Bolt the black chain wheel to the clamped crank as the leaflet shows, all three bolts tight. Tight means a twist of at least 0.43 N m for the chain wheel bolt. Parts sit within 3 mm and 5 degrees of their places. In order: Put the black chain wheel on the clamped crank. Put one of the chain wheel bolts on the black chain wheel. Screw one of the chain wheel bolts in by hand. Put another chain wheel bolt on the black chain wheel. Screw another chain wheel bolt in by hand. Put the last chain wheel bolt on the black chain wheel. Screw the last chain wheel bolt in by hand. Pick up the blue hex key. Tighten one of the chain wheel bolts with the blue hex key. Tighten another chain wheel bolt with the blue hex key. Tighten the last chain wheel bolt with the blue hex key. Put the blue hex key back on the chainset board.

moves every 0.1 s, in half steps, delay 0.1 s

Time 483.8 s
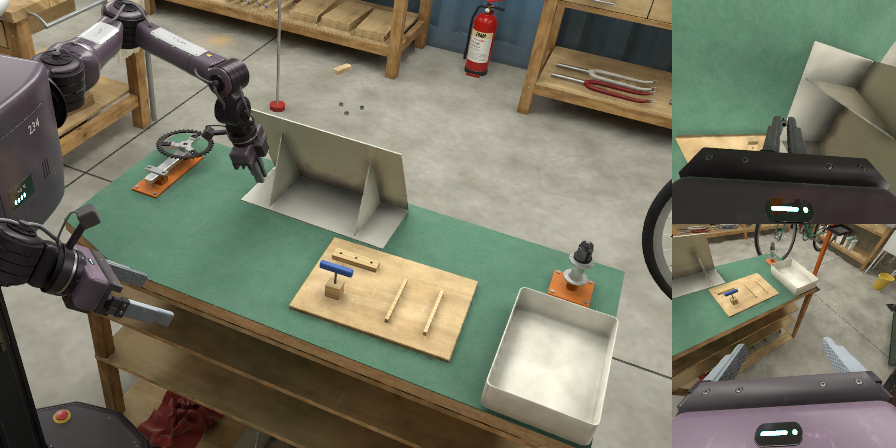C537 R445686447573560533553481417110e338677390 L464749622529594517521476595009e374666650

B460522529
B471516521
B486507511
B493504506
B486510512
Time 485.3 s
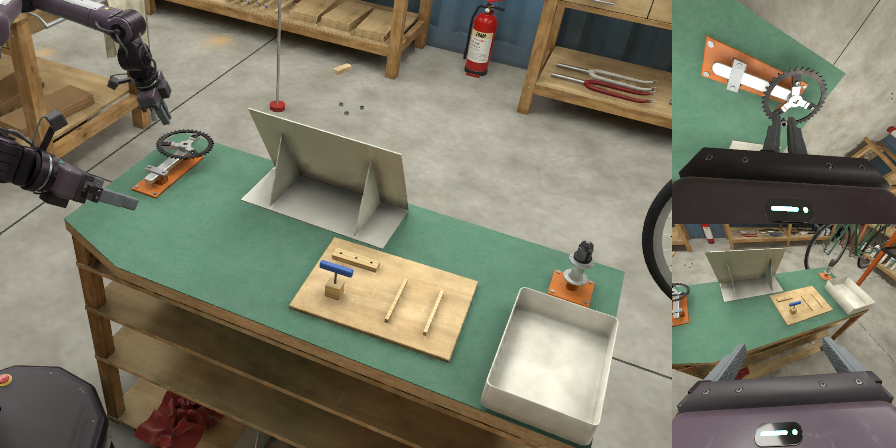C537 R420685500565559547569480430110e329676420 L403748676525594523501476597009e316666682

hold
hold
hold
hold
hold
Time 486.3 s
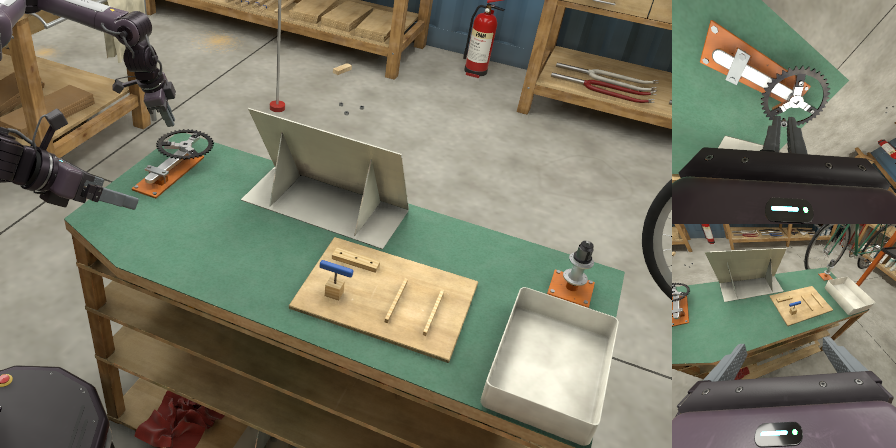C537 R419684502565559547569479430110e329676420 L408753678520596518472488595009e324667682

L544538504469418510500
L535540505472416514500
L525540502478424514500
L514540502484438511500
L508534501493456506500
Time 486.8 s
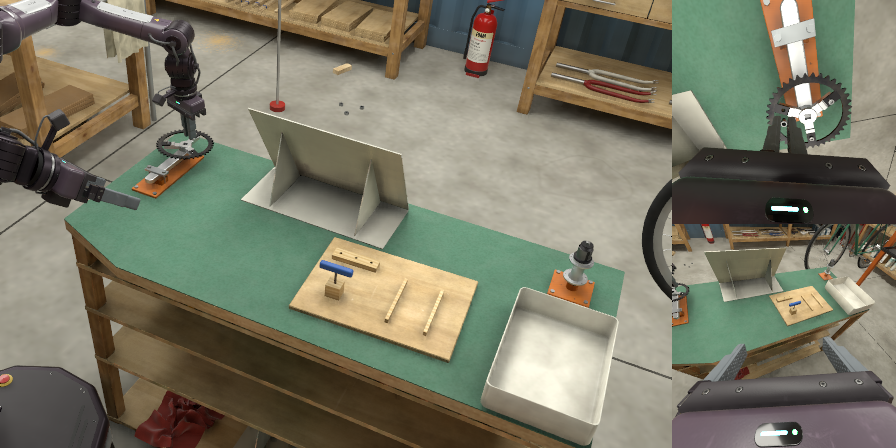C537 R419684502565559547569480430110e329677421 L417765679501600501416500554009e346673677

L502528501497474501500
L498514499500488500500e513500495
hold
hold
hold
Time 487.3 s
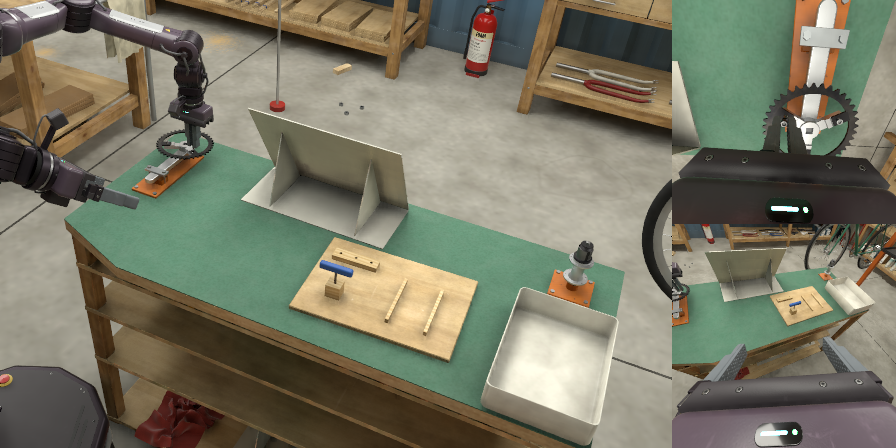C537 R419684502565559547569480430110e329677420 L418768679500600500410500543009e349674676

L498500499
hold
L496500498500498500500
L496504500500494500500
L495508502500492500500
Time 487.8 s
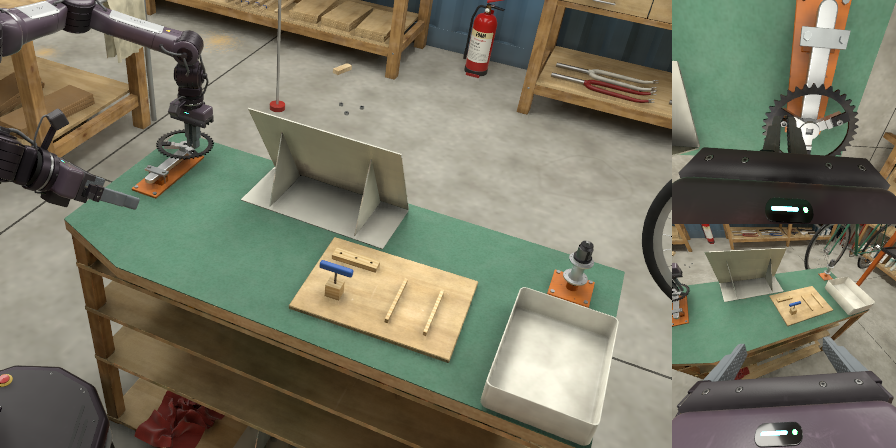C537 R419684502565559547569480430110e329677420 L418769680500600500409500541009e349674676

L496508500500492500500
L496508498
L496510498
L498510499
L498504499
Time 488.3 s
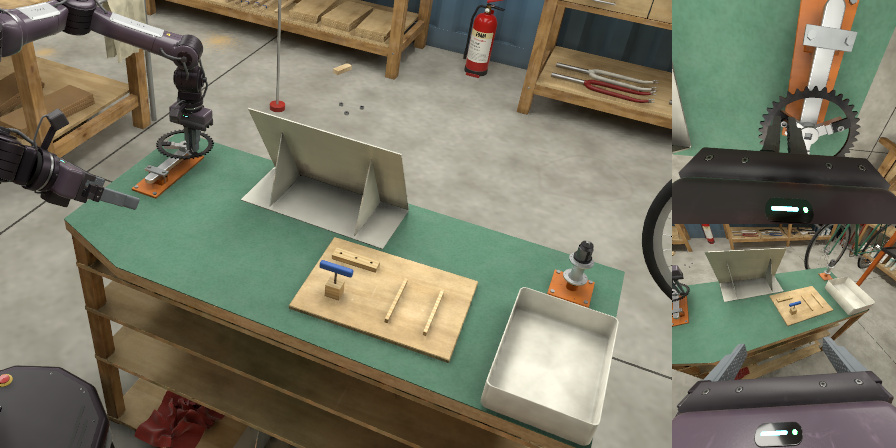C537 R419684502565559547569480430110e329677420 L417772680500600500407500537009e349675675

hold
hold
L498500499500544500497
L498500499500590500500
L498500499498606499500
L498500499498606499500
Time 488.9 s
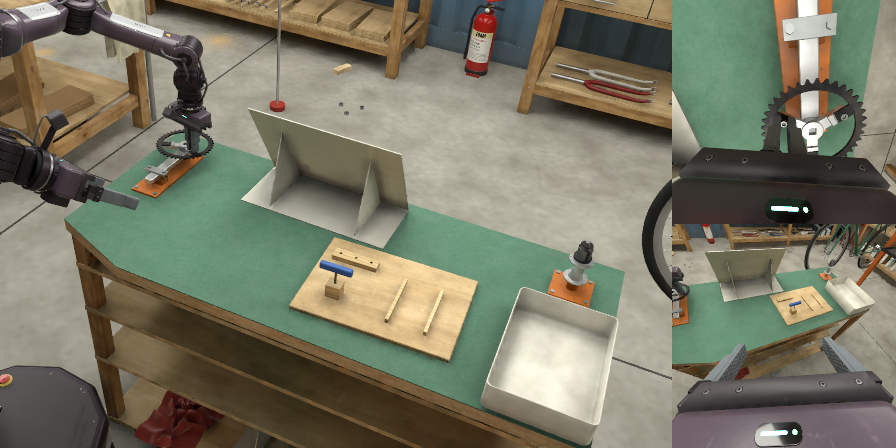C537 R419684502565559547569480430110e329676420 L417772680500600500432500573009e349674675

L499500497500606500500e512490497
L499502497500606500500
L499502497500606500500
L499502497500606500500
L499502497500606500500
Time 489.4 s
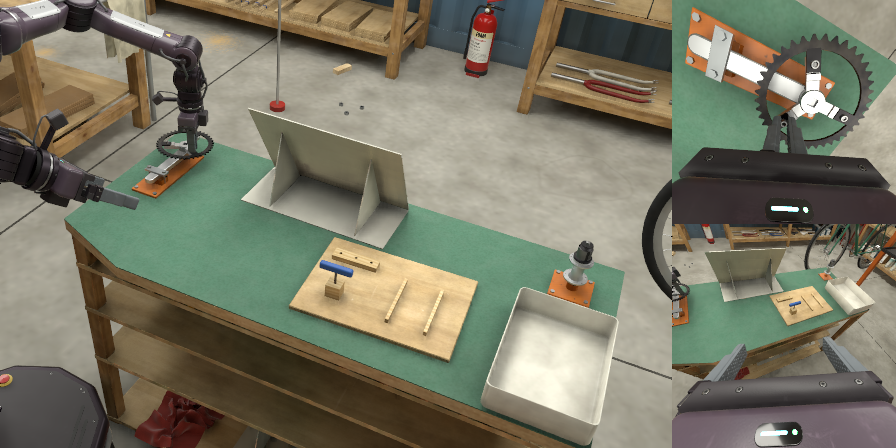C537 R419684502565559547569480430110e329676420 L417772680500600500536500593009e350672675

L499502497500606500500e506490496
L499502497500606500500
L499502497500606500500
L498502495498606499500
L498502495500606500500e512486497
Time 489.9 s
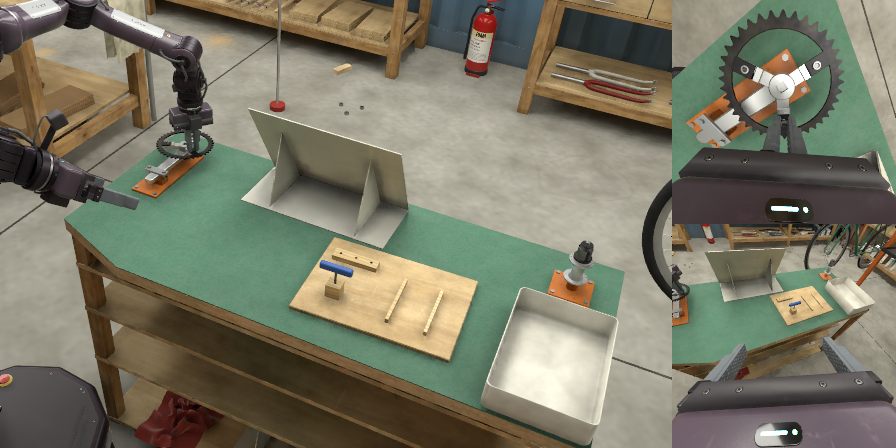C537 R419684502565559547569480430110e329676420 L417772680500600500596500528009e351670675

L497502497500606500500
L497502497499606502500
L497502497499606502500
L497502497500606500500
L497502497498606499500
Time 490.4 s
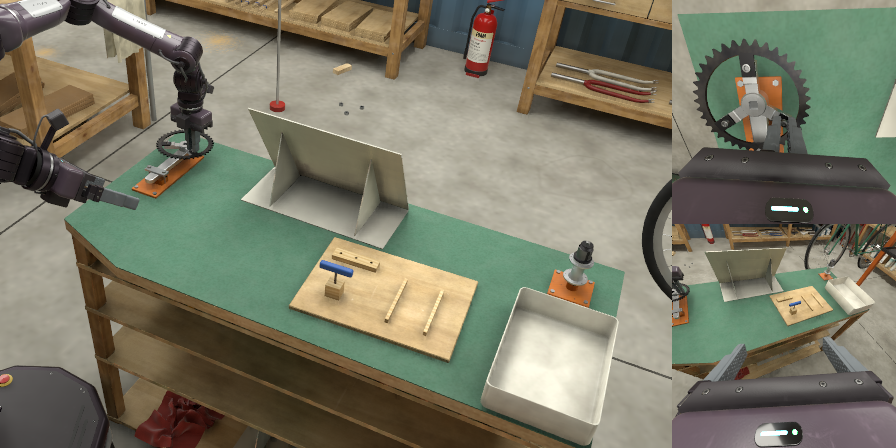C537 R419684502565559547569480430110e329677421 L417772680500600501574501433009e352667674

L497502497497606501500
L497502497500606500500
L497502497500606500500e503506497
L497502497500606500500
L497502497500604500500
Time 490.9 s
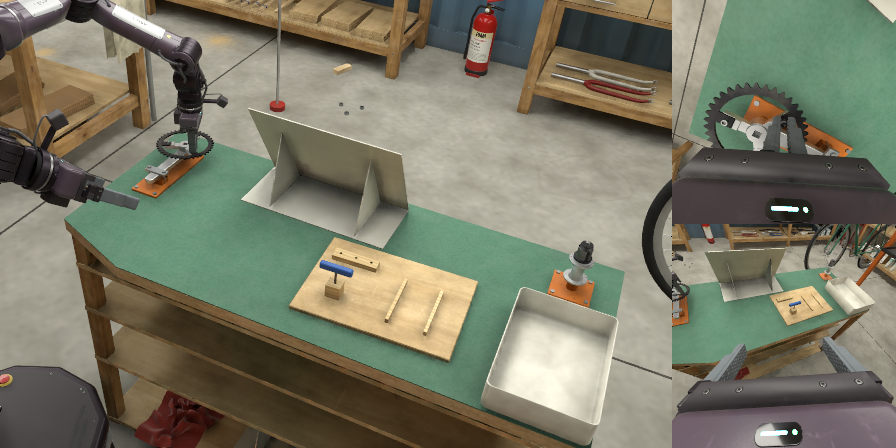C537 R419684502565559547569480430110e329677421 L417772680500600501472501404009e352666674

L497502497499606502500e509502495
L496502498499606502500
L496502498498606499500e503502499
L496502498498598499508
L496502498500560500500
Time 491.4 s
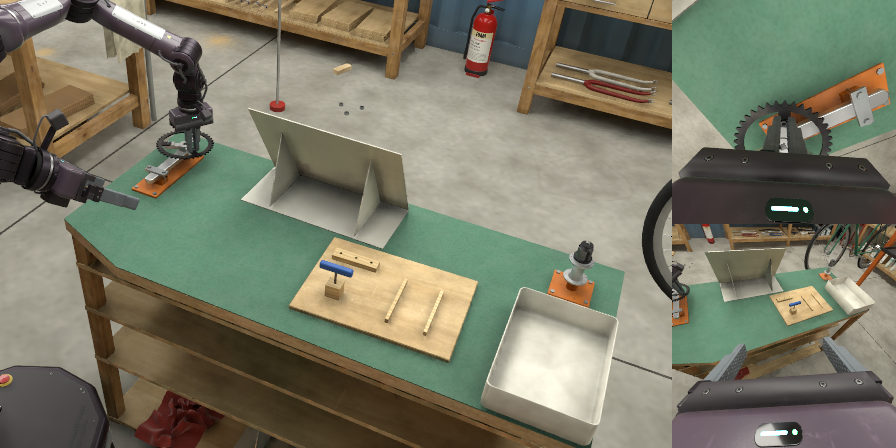C537 R419684502565559547569480430110e329676420 L417773680500600500407500463009e352665674

hold
L496502498499504502500
hold
hold
L498498499501490498500
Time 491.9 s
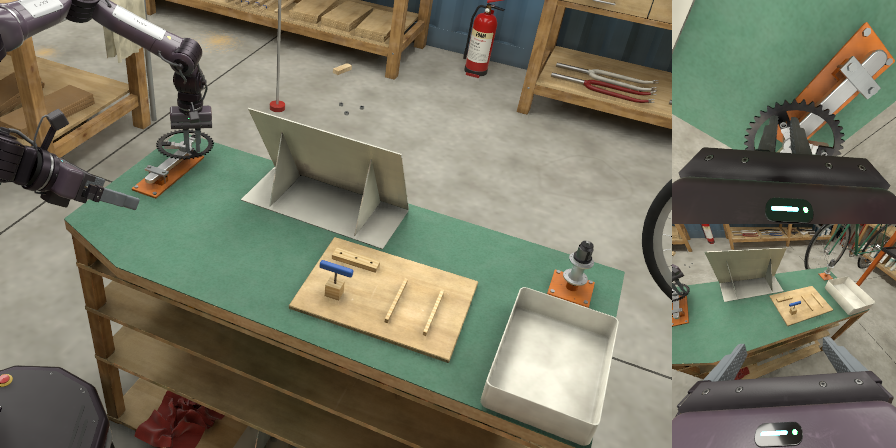C537 R419684502565560547569480430110e329676420 L417773680500600500402500481017e353665674

L498496499501454498500
L498496499500414500500
L498498499500396500500
L498500499500394500500
L496500498500394500500
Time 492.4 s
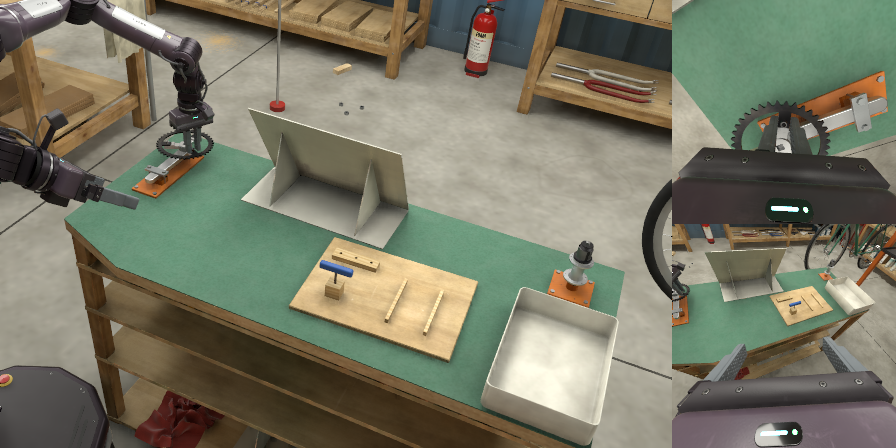C537 R419684502565559547569480430110e329677420 L417773680500600500434500425017e352668675

L498498499500394500500
L498498499500394500500
L498498499500394500500
L496498498500394500500
L498498499502394501500e506504496
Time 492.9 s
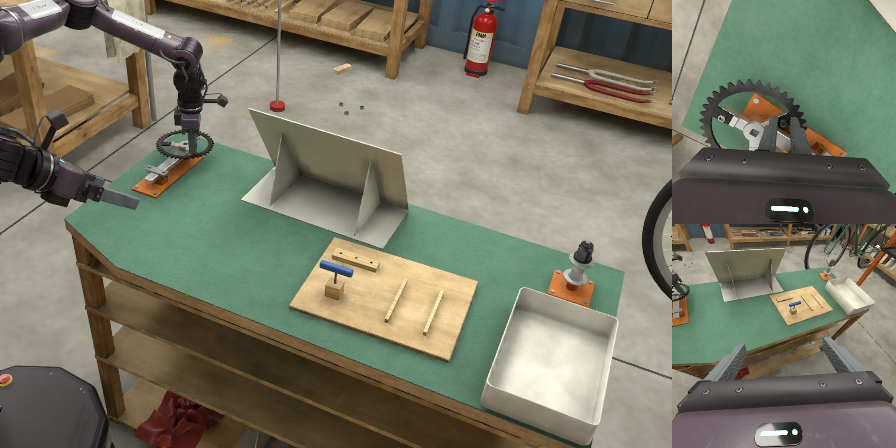C537 R419684502565559547569480430110e329677420 L417773680500600500531500405017e350671675

L499498497502394501500
L499498497501396498500
L496500498500394500500
L496498498500394500500
L498498499500394500500
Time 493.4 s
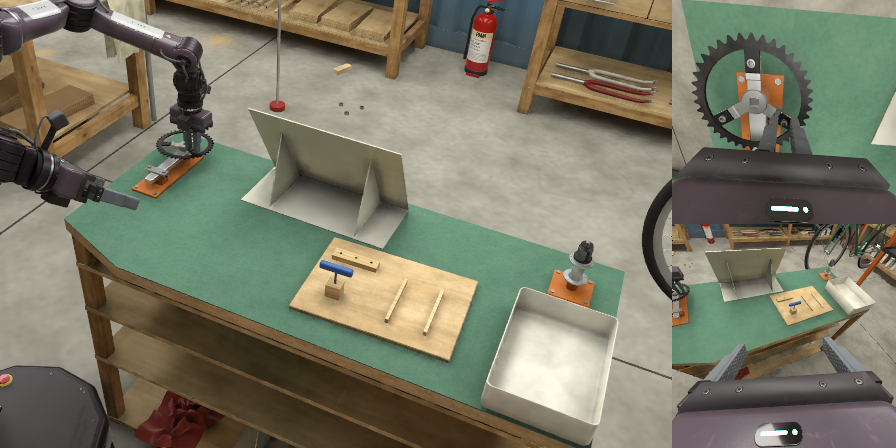C537 R419684502565559547569480430110e329677421 L417773680500600500599500487017e350674675

L498498499500394500500
L498500499500394500500e503504497
L498500499500394500500
L498498499500394500500
L496498498502394501500
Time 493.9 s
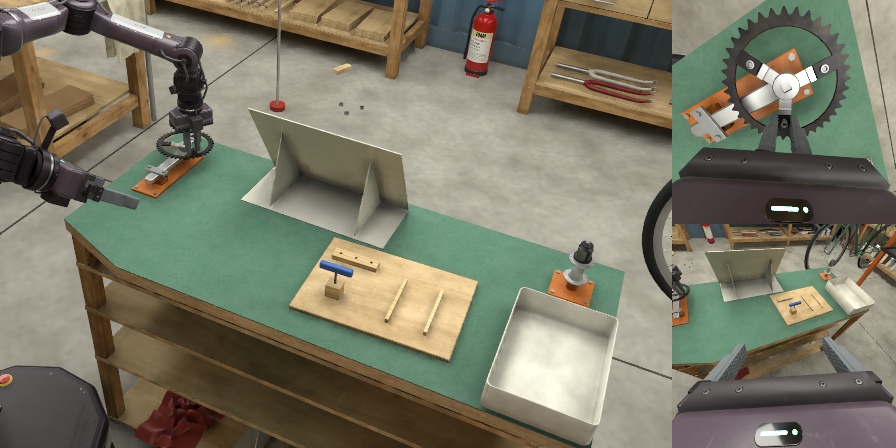C537 R419684502565559547569480430110e330677421 L417773680500600500562500578017e349676675

L498498499502394501500
L499498497500394500500
L498498499501394498500
L496498498500394500500e501504498
L496498498500394500500
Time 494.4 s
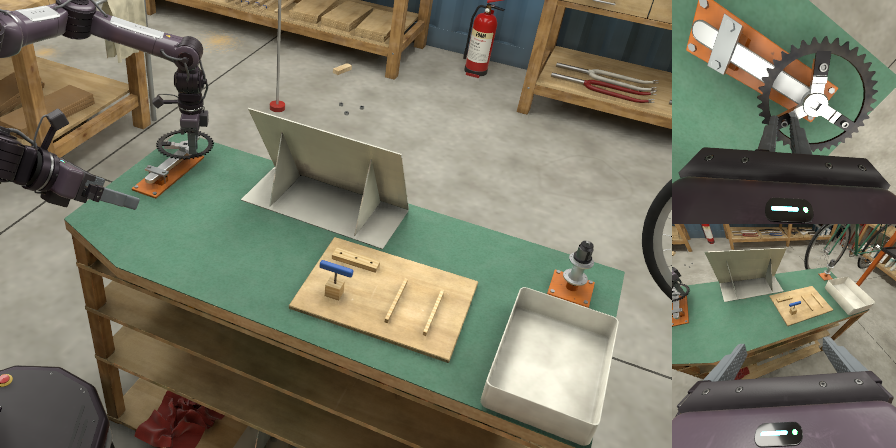C537 R419684502565559547569480430110e330677421 L417773680500600500465500594017e348678675

L498498499500394500500
L498500499500394500500
L498498499501402498500
L498498499500440500500
L498498499500480500500
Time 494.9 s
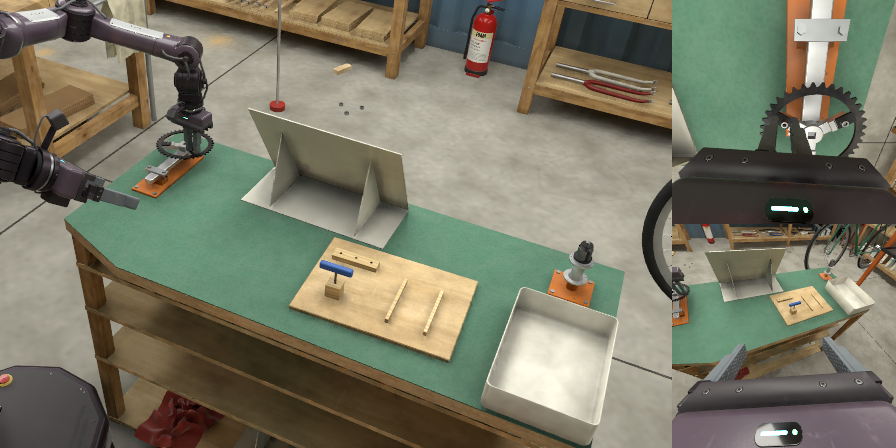C537 R419684502565559547569480430110e329677421 L417773680500600500406500534017e348680675

hold
L496498498500500500490
hold
hold
hold
hold
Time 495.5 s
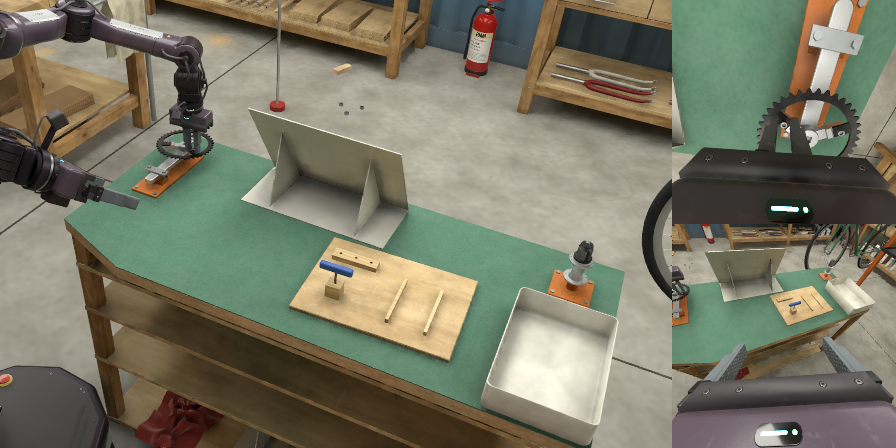C537 R419684502565559547569480430110e329677421 L417773680500600500405500532009e348680675

hold
hold
L498498499500500500497
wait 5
L496500500
hold
hold
L496500500500546500500
L496500498500592500500e507488499
L498500499500604500500
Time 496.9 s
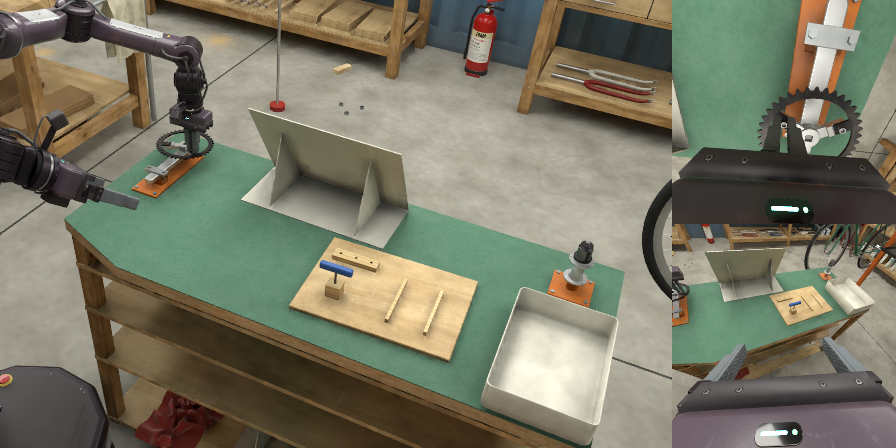C537 R419684502565559547569480430110e329677421 L417773680500600500422500562009e348679675

L498500499500604500500
L498500499500606500500
L498500499500606500500
L498500499500604500500
L498500499500604500500
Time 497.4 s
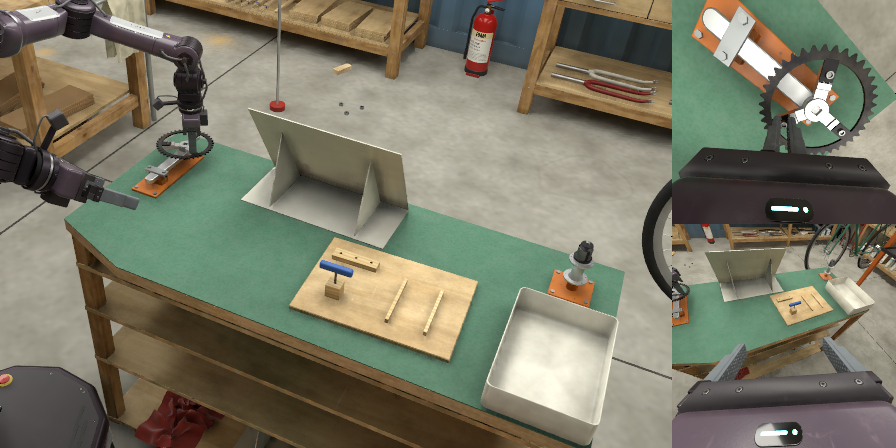C537 R419684502565559547569480430110e330677421 L417773680500600500512500599009e349677675

L496500498500606500500
L496500498500606500500e505488498
L496500498500606500500
L497500497500604500500
L497500497500604500500
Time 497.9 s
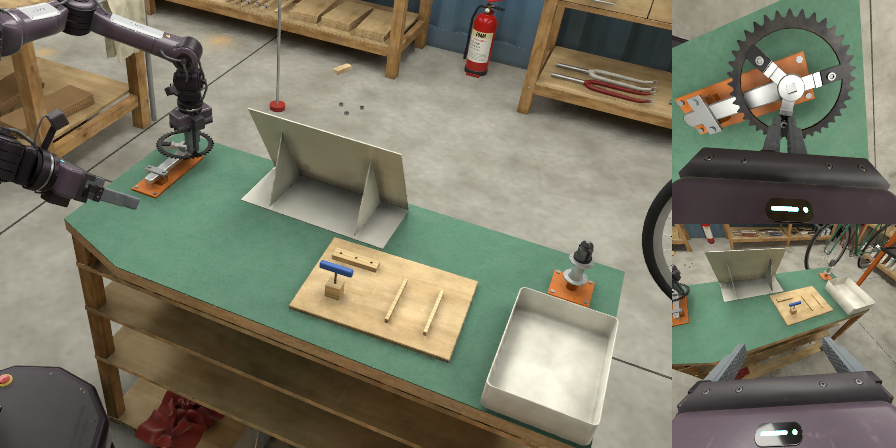C537 R419684502565559547569480430110e330677421 L417773680500600500586500551009e349675675

L497500497500606500500
L497500497500606500500
L497500497499604502500e513488495
L497500497499604502500
L495500498500606500500
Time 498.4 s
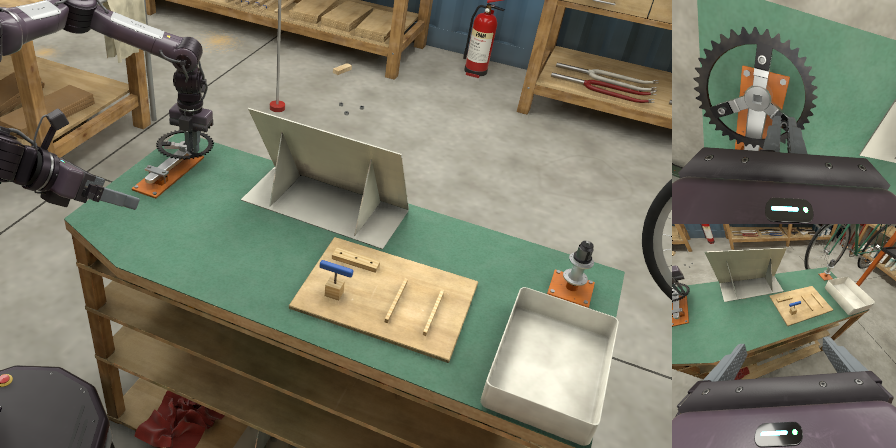C537 R419684502565559547569479430110e329677421 L417773680500600500589500454009e350672675

L495500498500606500500
L495500498500606500500
L495500498499604502500
L495500498499604502500
L495500498500606500500e512488497
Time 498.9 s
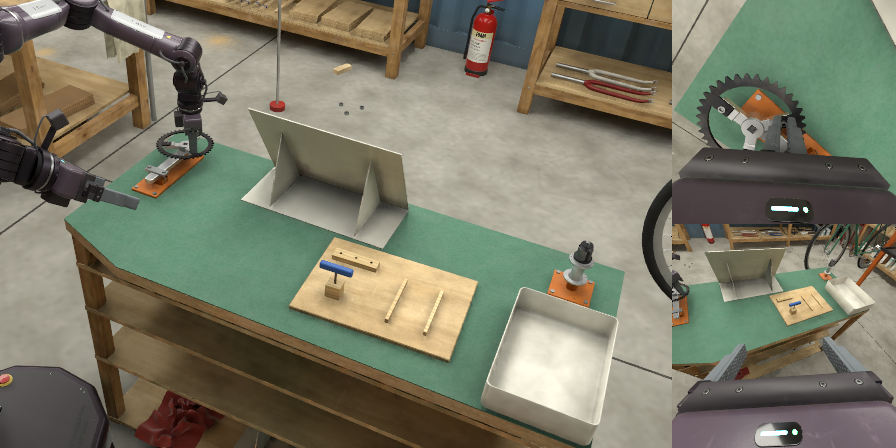C537 R419684502565559547569480430110e329677421 L417773680500600500508500400009e351670675

L495500498500606500500
L495500498499606502500
L495500498499604502500
L496500498500604500500
L496500500500598500509
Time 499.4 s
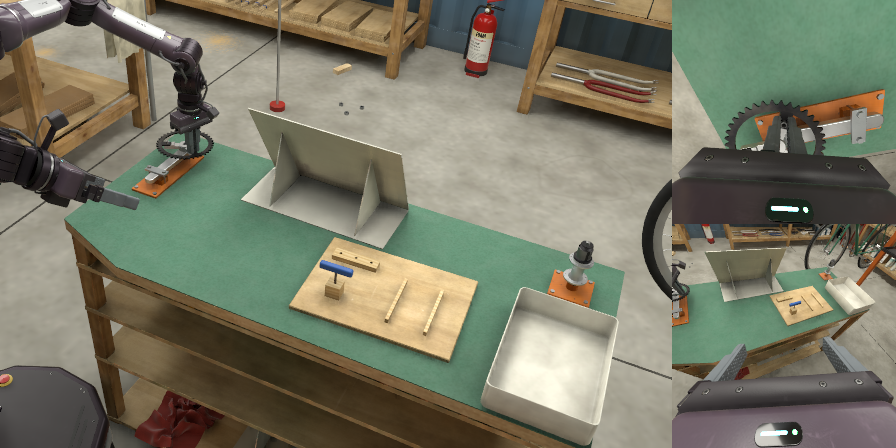C537 R419684502565559547569480430110e330677421 L417773680500600500413500450009e352667674

L496500500499560502500
hold
L496500500500502500500
hold
hold
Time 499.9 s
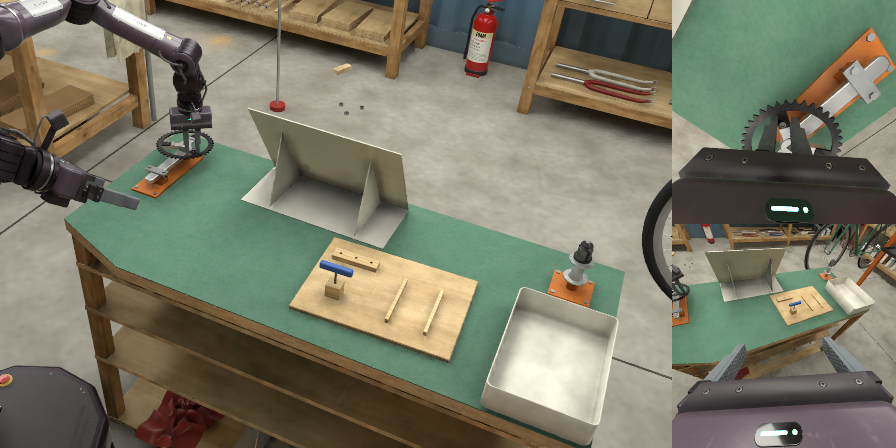C537 R419684502565559547569480430110e330677421 L417774680500600500403500475017e352667674

L501498498500492500500
L501498498500454500500
L498498499500414500500e503504499
L496498500502396501500
L496498500502394501500
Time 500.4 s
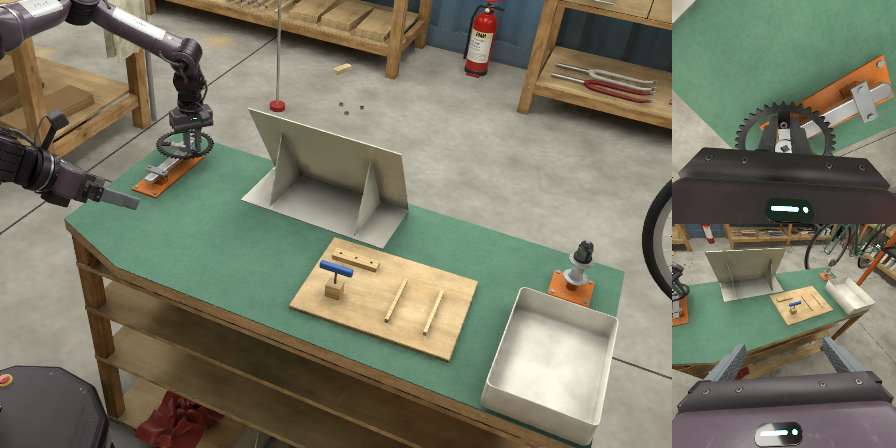C537 R419684502565559547569480430110e330677421 L417774680500600500431500428018e352668674

L498498499500394500500
L498500499501394498500
L498498499501394498500
L498498499500394500500
L498498499500394500500
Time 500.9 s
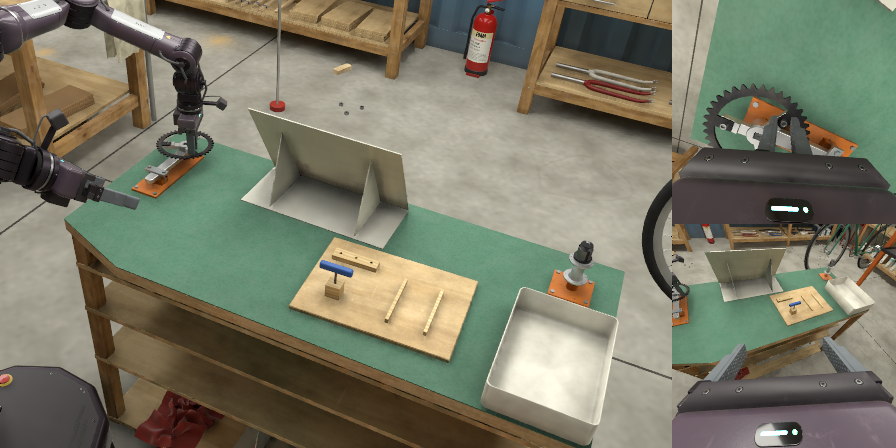C537 R419684502565559547569480430110e330677421 L417774680500600500526500403018e351671675

L499498497500394500500e503504497
L497498497500394500500
L499498497500394500500
L498498499500394500500
L498498499500394500500
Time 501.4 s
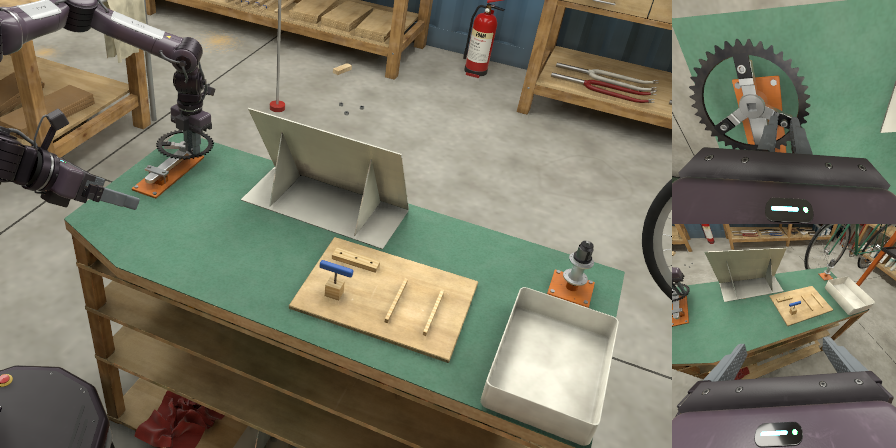C537 R419684502565559547569480430110e330677421 L417774680500600500593500463018e350673675

L497498501500394500500
L496498500502394501500
L496498498502394501500e503504497
L499498497500394500500
L501498498500394500500
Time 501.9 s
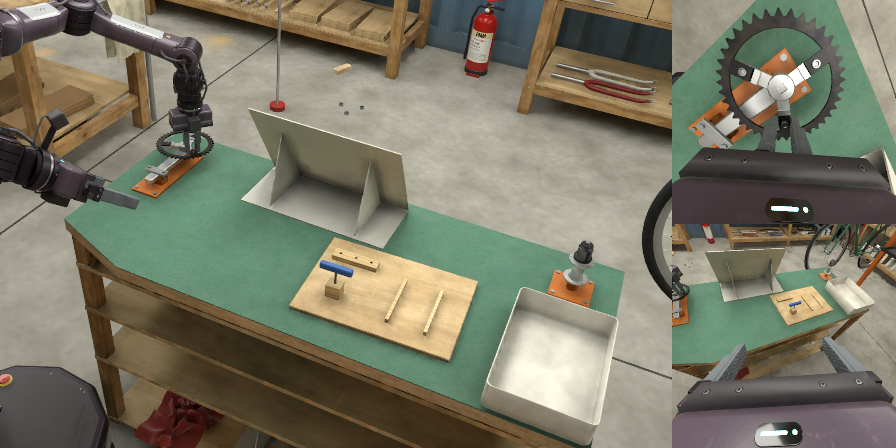C537 R419684502565559547569480430110e330677421 L417773680500600500580500560018e349675675

L498498499500394500500
L496498498500394500500
L496498498500394500500
L498498499500394500500e503506497
L498498499500394500500
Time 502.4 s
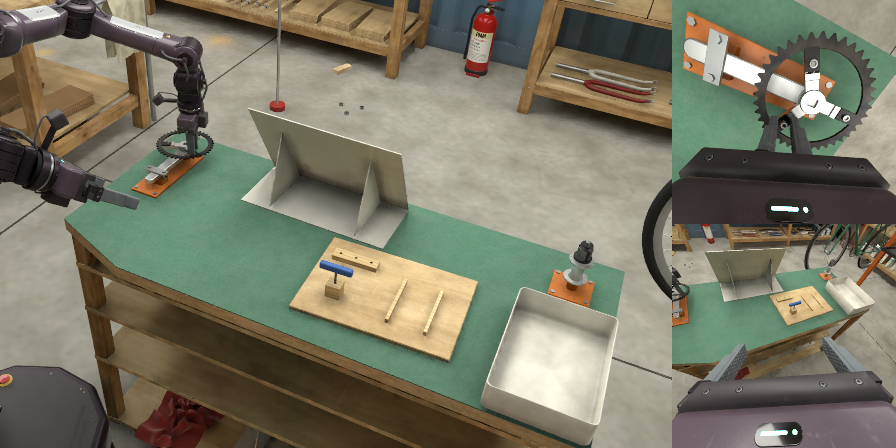C537 R419684502565559547569480430110e330677421 L417773680500600500490500599018e348678675

L499498497500394500500
L496498498500394500500
L498498499502394501500
L498498499500402500500e505502498
L498498499501440498500
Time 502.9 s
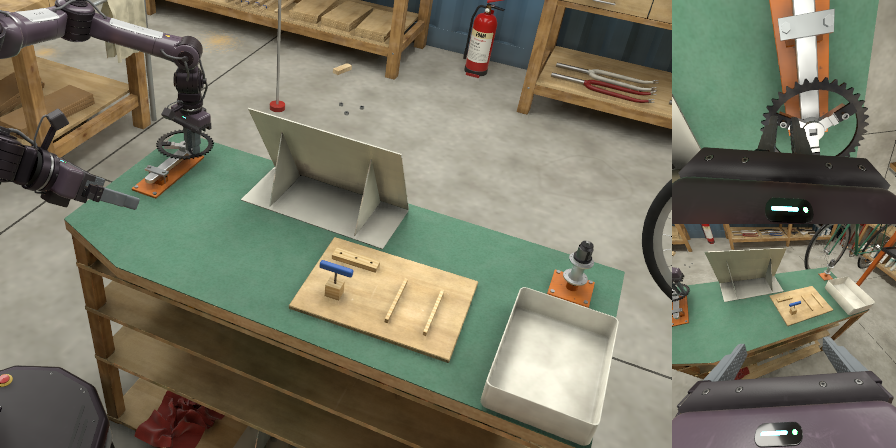C537 R419684502565559547569479430110e330677421 L417774680500600500407500536018e348679675

L498496499501480498500
L496498498
L496498498500500500489
hold
hold
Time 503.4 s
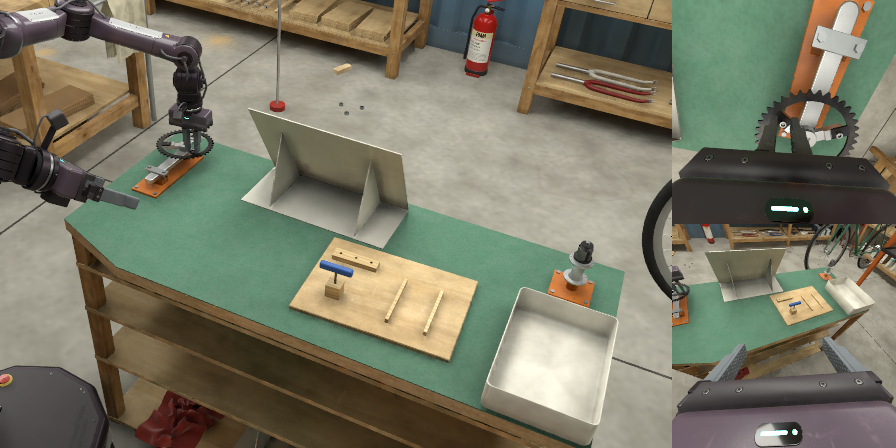C537 R419684502565559547569480430110e330677420 L417773680500600500404500527016e347679675

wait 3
L496500498500500500497
L496500498500500500497
L496498498500500500497
hold
hold
L496500498500546500500
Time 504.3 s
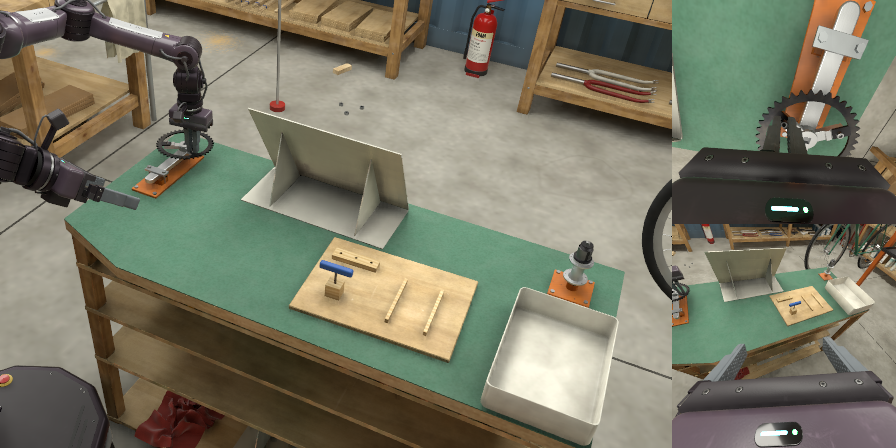C537 R419684502565559547569480430110e330677421 L417773680500600500404500527009e347679675

L496500498500592500500
L496500498499606502500
L496500498501606503500
L496500498500606500500
L496500498500606500500
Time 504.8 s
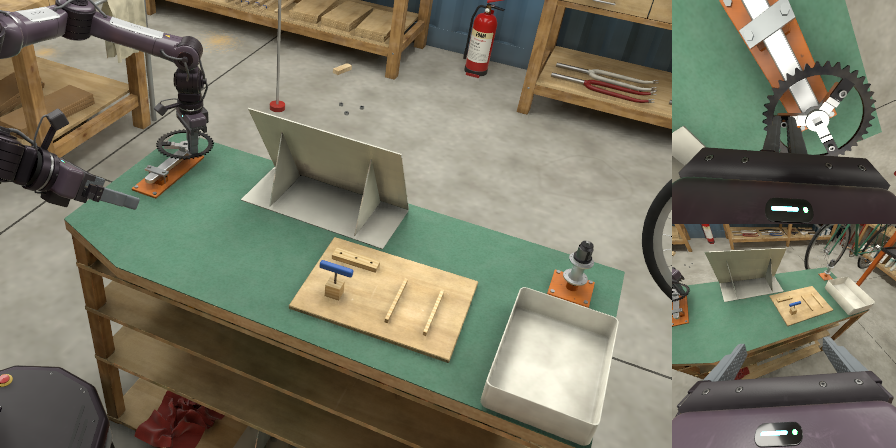C537 R419684502565559547569480430110e330677421 L417773680500600500467500594009e348678675

L496500498500606500500e510488498
L496500498500608500500
L496500498500608500500
L496500498500606500500
L496500498500606500500
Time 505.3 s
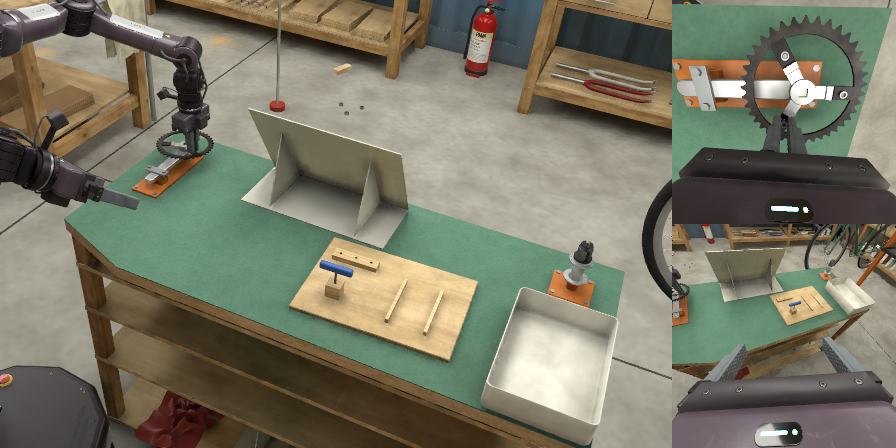C537 R419684502565559547569480430110e330677421 L417773680500600500564500577009e349676675

L496500498500606500500
L496500498500606500500
L496500498500606500500e512488497
L496500498502606501500
L496500498502608501500
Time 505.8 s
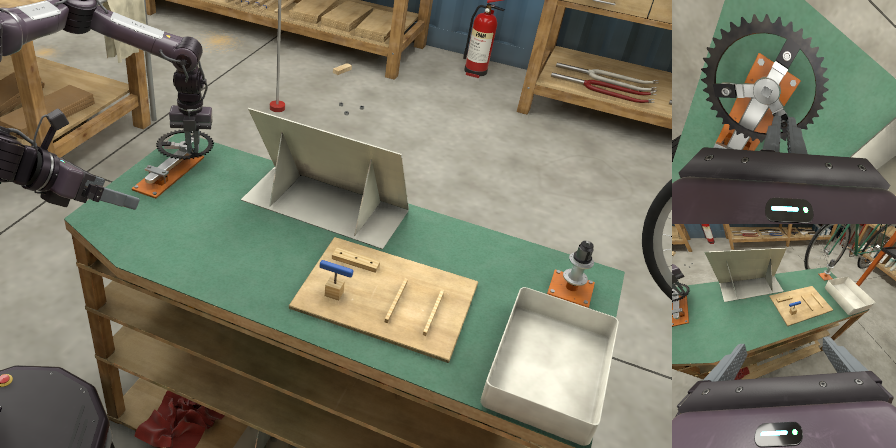C537 R419684502565559547569480430110e330677421 L417773680500600500597500474009e350673675

L496500498500606500500
L496500498500606500500
L496500498499606502500
L496500498499606502500
L496500498500606500500
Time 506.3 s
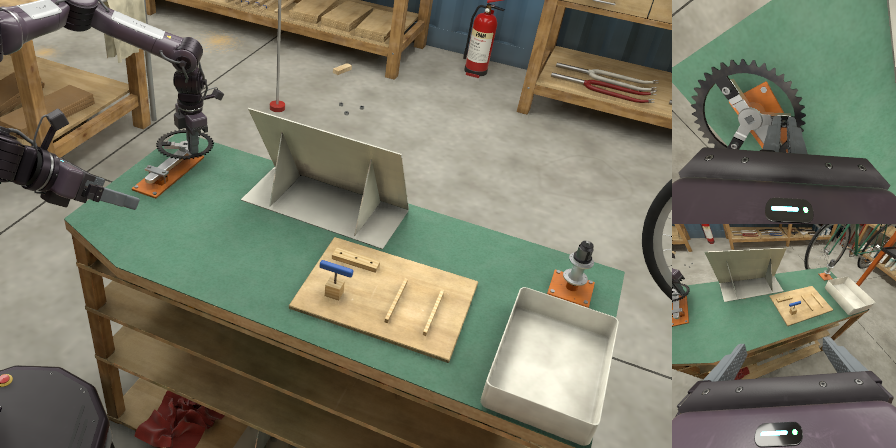C537 R419684502565559547569480430110e330677421 L417773680500600500528500404009e351671675

L496500498500606500500e511488496
L496500498500608500500
L496500498500608500500
L496500498500606500500
L496500498500606500500
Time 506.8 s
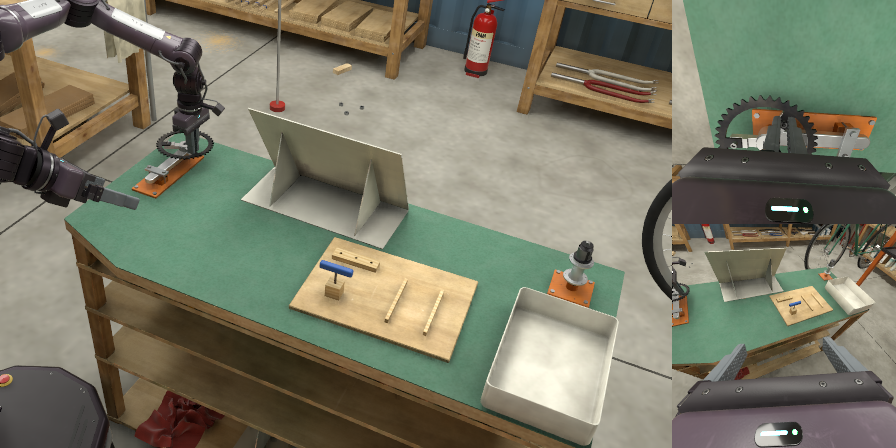C537 R419684502565559547569480430110e330677421 L417773680500600500432500427009e351669675

L496500498499606502500e515486491
L496500498499598502508
L496500498500560500500
L496500498500520500500
hold
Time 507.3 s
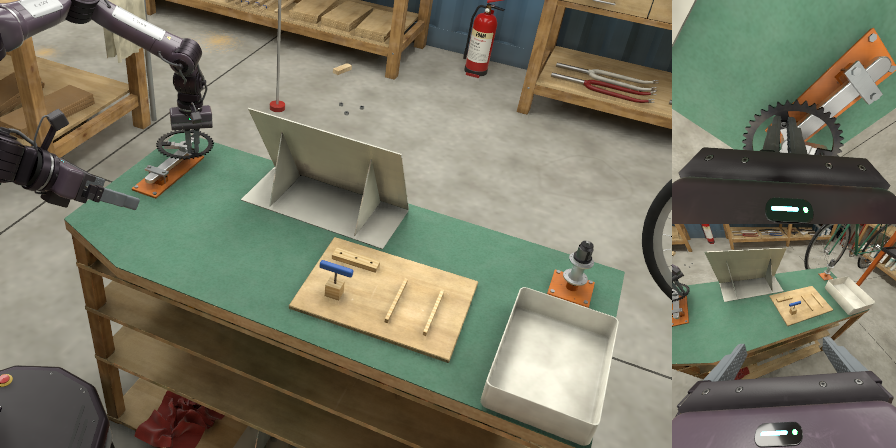C537 R419684502565559547569480430110e330677421 L417773680500600500403500476009e352666674

hold
hold
L498498499500492500500
L498498499500454500500
L498498499500414500500
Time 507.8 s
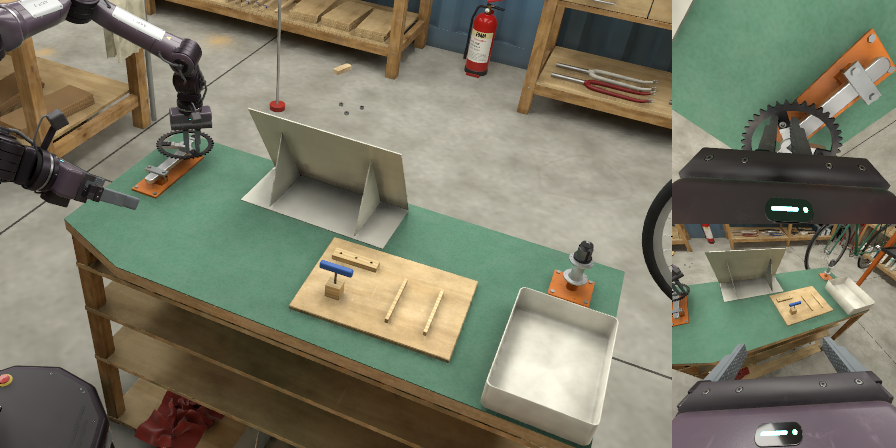C537 R419684502565559547569480430110e330677421 L417774680500600500408500461017e352667674

L498498499500396500500
L497498501500394500500
L497498501501394498500
L498498499502394501500
L499498497500394500500
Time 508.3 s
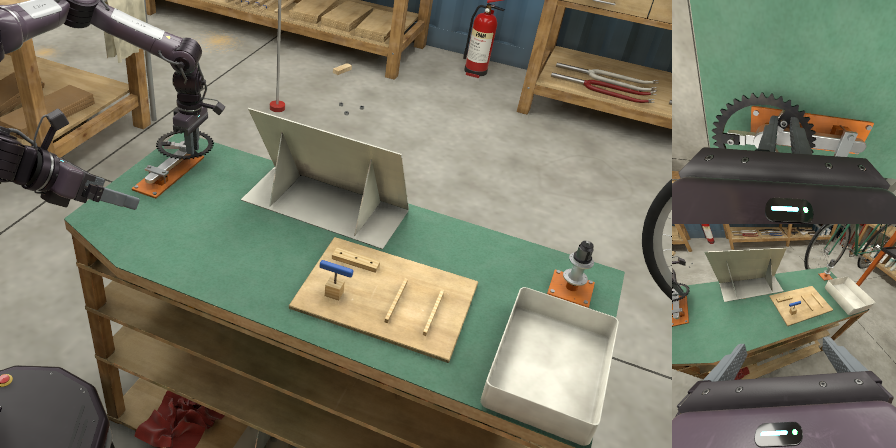C537 R419684502565559547569480430110e330677421 L417774680500600500484500401017e351670675

L501498498501394498500e503504499
L498498499500394500500
L496498498500394500500
L496498498500394500500
L498498499500394500500
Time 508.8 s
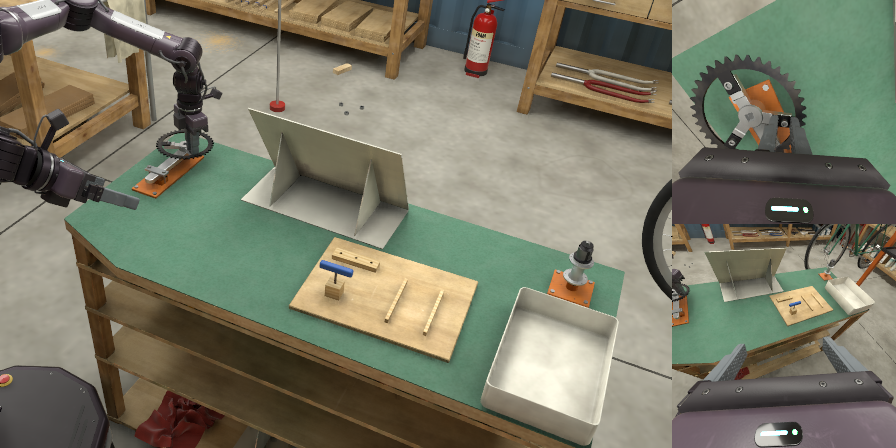C537 R419684502565559547569480430110e330677420 L417774680500600500576500435017e350672675

L498498499500394500500
L498498499500394500500
L498498499500394500500
L498498499502394501500e506504496
L498498499502394501500
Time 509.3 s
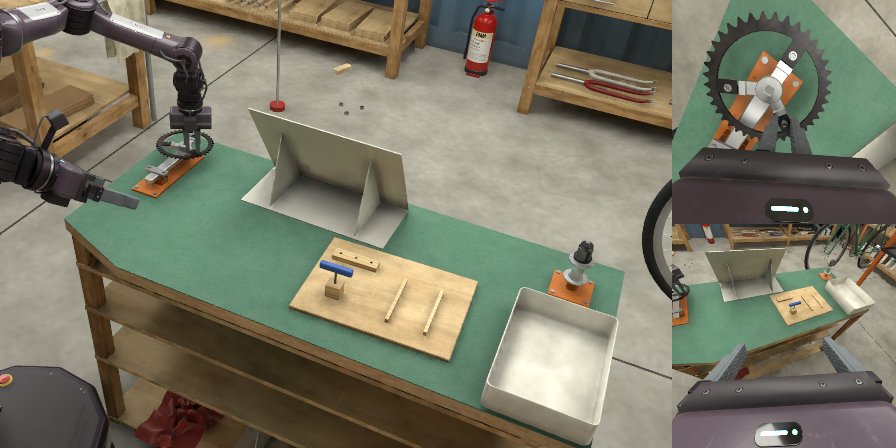C537 R419684502565559547569480430110e330677421 L417774680500600500595500532017e349675675

L499498497500394500500
L496498498500394500500
L498498499500394500500
L498498499500394500500
L498498499501396498500e503504499
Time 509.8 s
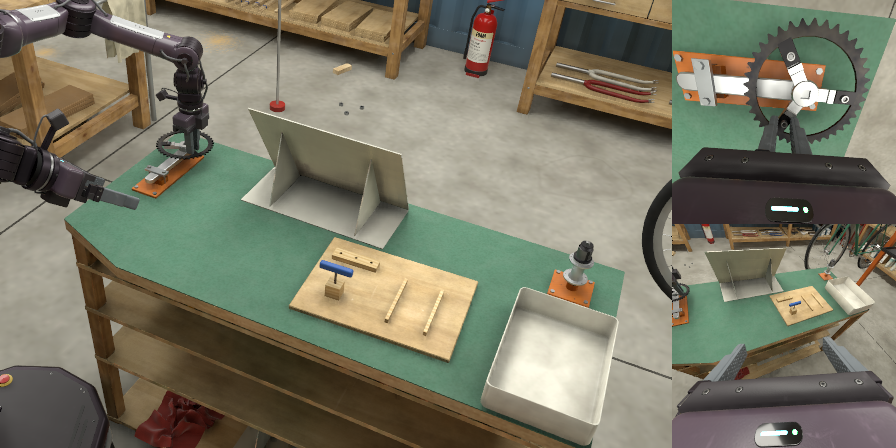C537 R419684502565559547569480430110e330677421 L417774680500600500512500599017e349677675

L496498498501394498500
L499496497500394500500
L498498499500394500500
L498498499500394500500
L496498498500394500500
